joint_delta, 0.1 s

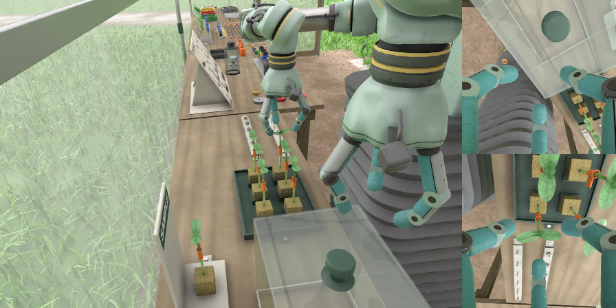R joints 85 26 -80 127 -132 123 -98, 367 -76 182, 0 0 -100, 91 -41 0, 57, tips 0 -37 146, 32 18 147, -32 18 146. L joints 137 68 -120 127 -105 112 19, 346 335 289, 0 0 -100, 100 1 0, 54, tips 0 35 147, 30 -18 147, -31 -17 147. Torso joints 395. Base. Camera 520 596 539, -3 -84 -54, -99 8 -7

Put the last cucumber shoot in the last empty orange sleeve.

R485505485503485485498501i500500500m500500500 L500500500500500500500501t500500500i500500500m500500500 B500500500
